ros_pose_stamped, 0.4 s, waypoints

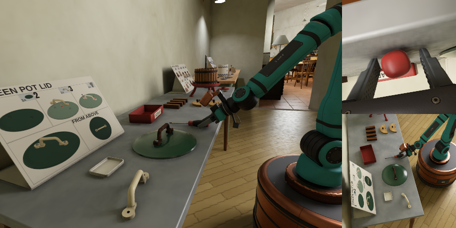R 552 -232 16, 64 -50 -58, 61 79 0, 58. Camera 924 527 319, -27 -92 -28, -96 29 -5
pose: {position: {x: 0.5516, y: -0.2316, z: 0.0159}, orientation: {x: 0.287, y: 0.840, z: -0.151, w: 0.435}}
gripper: {position: 0.0582}

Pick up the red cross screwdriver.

pose: {position: {x: 0.5516, y: -0.2321, z: 0.0153}, orientation: {x: 0.287, y: 0.840, z: -0.150, w: 0.435}}
gripper: {position: 0.0223}
